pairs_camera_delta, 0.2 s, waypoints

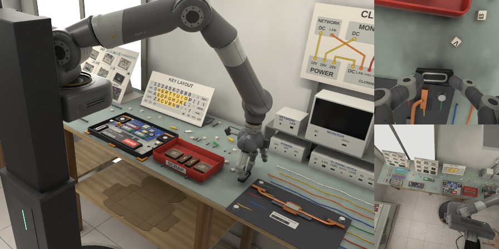R 221 172 1290, -6 89 45, 54 -35 76, 43, tips 0 -35 176, 30 114 166, 0 32 178, -30 113 166. Base. Camera 768, 6 -89 -45

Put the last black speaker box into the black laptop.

position x=-12 y=-34 z=-10 rotation rx=+0.0 ry=-0.1 rz=+0.1 grip=-15 thumb thumb_x=+0 thumb_y=+37 thumb_z=-15 index index_x=+0 index_y=-8 index_z=+5 middle middle_x=+0 middle_y=-51 middle_z=-26 ring ring_x=+0 ring_y=-8 ring_z=+5 | base forward=+0 left=+0 turn_left=+0.0
